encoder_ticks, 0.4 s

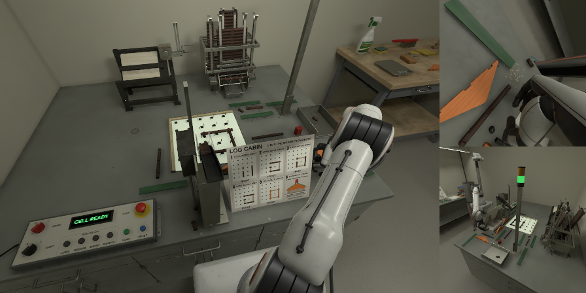R joints 48 58 64 -18 92 93, 547 -429 852, 52 36 -78, -85 9 -52, 13, tips 24 42 154, 25 91 156, 9 62 105, -14 58 94, -30 56 84. Torso joints 575. Base. Head -12 47. Camera 20 137 1642, 67 -14 -73, -21 -98 0
2593,2710,2773,1844,3091,3111,13,24,42,154,25,91,156,9,62,105,-14,58,94,-30,56,84,575,0,0,2048,1913,2583

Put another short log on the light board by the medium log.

2668,2718,2788,1859,3177,3357,13,24,42,154,25,90,156,9,61,105,-14,58,93,-30,56,84,575,0,0,2048,1914,2582
